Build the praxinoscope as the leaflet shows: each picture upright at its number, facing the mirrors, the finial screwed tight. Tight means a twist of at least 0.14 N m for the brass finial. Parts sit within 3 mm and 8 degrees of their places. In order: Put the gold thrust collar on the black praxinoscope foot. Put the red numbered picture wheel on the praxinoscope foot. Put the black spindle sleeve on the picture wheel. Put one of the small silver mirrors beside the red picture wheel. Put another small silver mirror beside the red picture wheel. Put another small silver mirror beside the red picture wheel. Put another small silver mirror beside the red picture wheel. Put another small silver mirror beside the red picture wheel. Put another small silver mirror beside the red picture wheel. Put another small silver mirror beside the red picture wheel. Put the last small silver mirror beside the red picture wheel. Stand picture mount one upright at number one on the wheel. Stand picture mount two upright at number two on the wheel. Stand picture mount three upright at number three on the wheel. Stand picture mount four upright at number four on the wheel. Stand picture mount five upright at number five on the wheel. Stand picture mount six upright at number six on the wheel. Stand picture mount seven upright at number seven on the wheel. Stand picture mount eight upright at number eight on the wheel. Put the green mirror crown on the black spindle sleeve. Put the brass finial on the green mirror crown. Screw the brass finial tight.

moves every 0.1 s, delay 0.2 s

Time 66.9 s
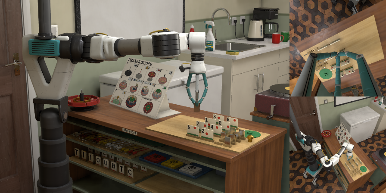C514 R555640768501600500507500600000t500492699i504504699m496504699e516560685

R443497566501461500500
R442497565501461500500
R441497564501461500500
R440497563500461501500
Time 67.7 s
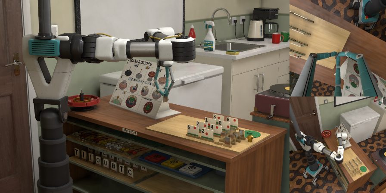C514 R521639811500600500429500570000t500492699i504504699m496504699e535570721

R436497559501461500500i487492494m514491494e499518581
R436497558501461500500e492515584
R435498557501461500500e486514583
R434498556501461500500e480512582
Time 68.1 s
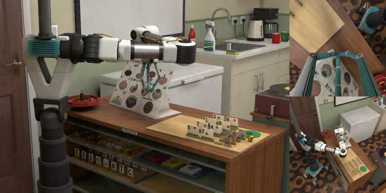C514 R502639830500600500406500534000t500492699i504504699m496504699e538577747

R433497555501461500500
R432497554501461500500
R432497554501461500500
R431497553501461500500
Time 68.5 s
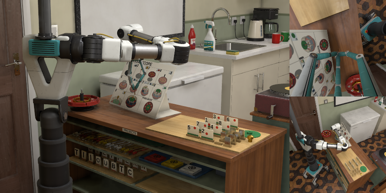C514 R482639849500600500400500492000t500492699i504504699m496504699e533581775

R431498552501461500500
R430498551501461500500
R430498550501461500500e446497561
R429498550501461500500
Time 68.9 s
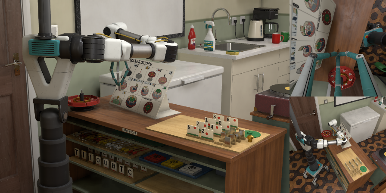C514 R461638867500600500413500451000t500492699i504504699m496504699e520583799

R429498549501462500500
R428497548501462500500
R427498546501462500500
R428500545501462500500
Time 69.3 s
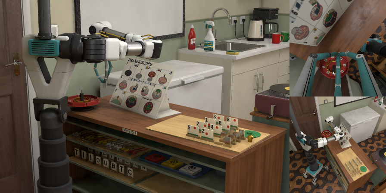C514 R440638884500600500441499419000t500492699i504504699m496504699e502582819

R436511539502466500500
R447525532502472500500
R465538520502482500500e464514512
R482542510501490500500e481518504
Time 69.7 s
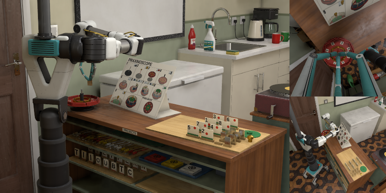C514 R418638899500600499478499403000t500492699i504504699m496504699e480580833

R493536503e493516500
R498525500
R499514499
R499507499
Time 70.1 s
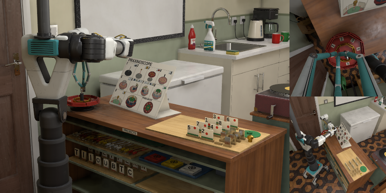C514 R410650904500600499494500400000t500492699i504504699m496504699e471585836

hold
hold
hold
hold
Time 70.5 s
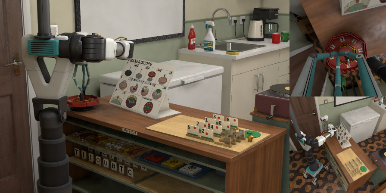C514 R410654904500600500494500400000t500492699i504504699m496504699e471587835

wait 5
R499499498
hold
hold
hold
hold
R499501498
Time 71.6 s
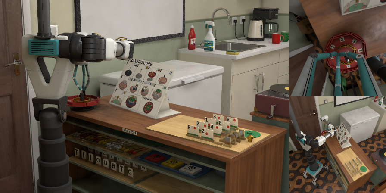C514 R410655904500600500494500400000t500492699i504504699m496504699e471587835

R499502498
R499503498
R499503498
R499503498
R499504499
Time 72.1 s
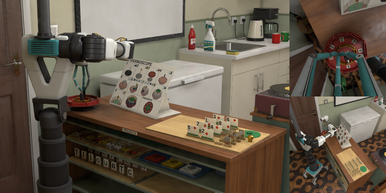C514 R410655904500600500494500400000t500492699i504504699m496504699e471587835

R499505499
R499506499
R498507499
R499507499
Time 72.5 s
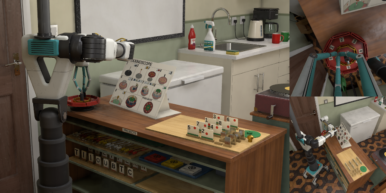C514 R410657903500600500494500400000t500492699i504504699m496504699e472588835

R499505499
R499503499
hold
Ri487491494m515490493
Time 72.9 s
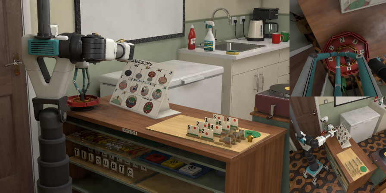C514 R410659903500600500494500400000t500492699i504504699m496504699e471590835

hold
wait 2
Rt500506498i493495497m507495497
Rt500501500i499500500m500500501
Rt500499500i501500500m499500500
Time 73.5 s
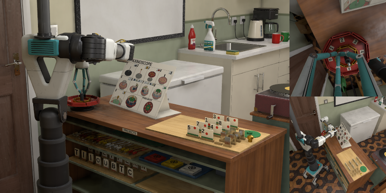C514 R410660903500600500494500400000t500492699i504504699m496504699e471590835

Rt500499500i501501500m499501500
Rt500498499i502501499m498501499
Rt500498500i502501500
Rt500495500i506502500m494502500
